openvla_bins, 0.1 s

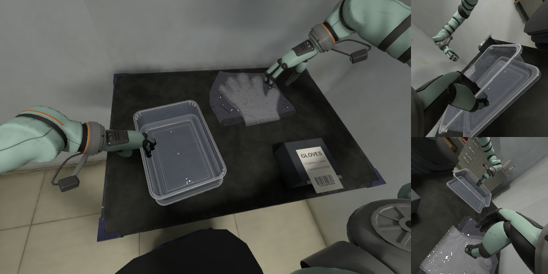R 207 -150 485, -10 50 86, -97 13 -18, 41, tips 13 12 104, 18 66 106, 3 66 105. L -148 42 435, 14 41 90, -92 38 -3, 0, tips 13 -32 105, 18 -42 105, 3 -44 104. Base. Head -20 44. Camera 466, 10 -50 -86

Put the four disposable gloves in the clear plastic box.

128 128 128 128 128 128 132 128 128 128 128 128 128 128 128 128 131 130 127 128 130 131 0 128 125 127 128 131 127 128 129 128 128 128 128 128 128
